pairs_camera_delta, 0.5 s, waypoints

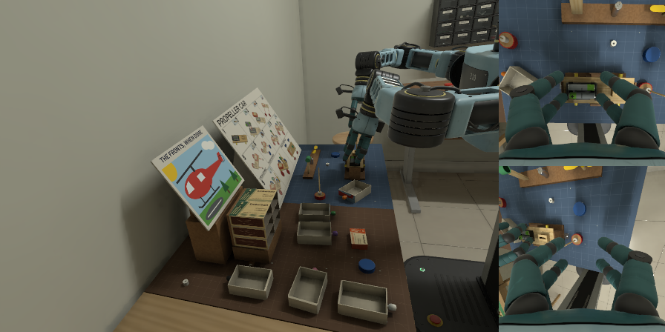R 385 -151 1032, -14 98 12, 32 -7 95, 44, tips 19 -31 131, 19 30 131, -19 30 131, -19 -30 131. L 319 -37 888, -19 84 51, 32 -44 84, 49, tips 19 33 131, 19 -33 131, -19 -30 130, -19 31 130. Base. Camera 450, -14 -90 -41

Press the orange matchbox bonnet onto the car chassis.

R: position x=+0 y=+0 z=+0 grip=+1 thumb thumb_x=+0 thumb_y=-1 thumb_z=+0 index index_x=+0 index_y=+0 index_z=+0 middle middle_x=+0 middle_y=+1 middle_z=+0 ring ring_x=+0 ring_y=+0 ring_z=+0 | L: position x=+3 y=-14 z=-12 rotation rx=+0.1 ry=+1.2 rz=+0.5 grip=+1 thumb thumb_x=+0 thumb_y=+0 thumb_z=+0 index index_x=+0 index_y=+0 index_z=+0 middle middle_x=+0 middle_y=-2 middle_z=+1 ring ring_x=+0 ring_y=+2 ring_z=+1 | base forward=+0 left=+0 turn_left=+0.0
